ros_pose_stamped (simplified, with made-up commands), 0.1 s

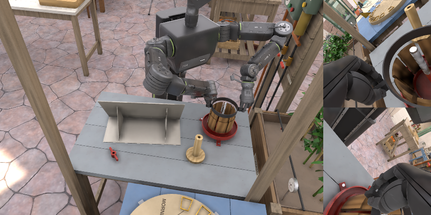R 308 -18 941, 15 16 -98, -77 64 -2, 5, tips 13 29 104, 20 46 105, 4 46 105, -8 36 47, -18 35 43. L 419 112 942, 2 0 -100, -81 59 -2, 5, tips 12 -30 104, 20 -47 105, 5 -48 105, -9 -36 47, -18 -35 43. Base. Camera 996 -753 1837, -61 39 -69, 51 86 3
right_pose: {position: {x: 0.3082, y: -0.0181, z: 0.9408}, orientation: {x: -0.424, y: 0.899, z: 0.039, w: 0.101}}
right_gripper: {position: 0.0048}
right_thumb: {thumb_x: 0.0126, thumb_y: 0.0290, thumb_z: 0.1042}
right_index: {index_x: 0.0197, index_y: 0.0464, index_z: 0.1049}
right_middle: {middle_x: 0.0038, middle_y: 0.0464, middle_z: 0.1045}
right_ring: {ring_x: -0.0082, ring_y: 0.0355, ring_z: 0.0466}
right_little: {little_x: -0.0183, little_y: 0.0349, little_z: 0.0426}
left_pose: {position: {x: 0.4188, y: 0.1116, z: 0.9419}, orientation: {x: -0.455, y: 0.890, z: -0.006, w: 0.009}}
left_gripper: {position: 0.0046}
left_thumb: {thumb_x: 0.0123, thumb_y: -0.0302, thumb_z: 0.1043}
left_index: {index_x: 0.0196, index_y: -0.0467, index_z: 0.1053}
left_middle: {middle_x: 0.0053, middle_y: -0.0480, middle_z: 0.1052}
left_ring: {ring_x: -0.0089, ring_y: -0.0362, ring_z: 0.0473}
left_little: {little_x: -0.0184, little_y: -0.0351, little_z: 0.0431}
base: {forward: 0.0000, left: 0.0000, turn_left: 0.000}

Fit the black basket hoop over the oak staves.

right_pose: {position: {x: 0.3094, y: -0.0177, z: 0.9313}, orientation: {x: -0.424, y: 0.899, z: 0.038, w: 0.102}}
right_gripper: {position: 0.0000}
right_thumb: {thumb_x: 0.0133, thumb_y: 0.0480, thumb_z: 0.0970}
right_index: {index_x: 0.0178, index_y: 0.0369, index_z: 0.1011}
right_middle: {middle_x: 0.0044, middle_y: 0.0368, middle_z: 0.0996}
right_ring: {ring_x: -0.0084, ring_y: 0.0348, ring_z: 0.0471}
right_little: {little_x: -0.0179, little_y: 0.0349, little_z: 0.0426}
left_pose: {position: {x: 0.4191, y: 0.1109, z: 0.9312}, orientation: {x: -0.454, y: 0.891, z: -0.005, w: 0.009}}
left_gripper: {position: 0.0000}
left_thumb: {thumb_x: 0.0154, thumb_y: -0.0511, thumb_z: 0.0953}
left_index: {index_x: 0.0173, index_y: -0.0346, index_z: 0.1003}
left_middle: {middle_x: 0.0046, middle_y: -0.0380, middle_z: 0.1002}
left_ring: {ring_x: -0.0091, ring_y: -0.0364, ring_z: 0.0472}
left_little: {little_x: -0.0179, little_y: -0.0343, little_z: 0.0438}
base: {forward: -0.0001, left: 0.0000, turn_left: 0.000}
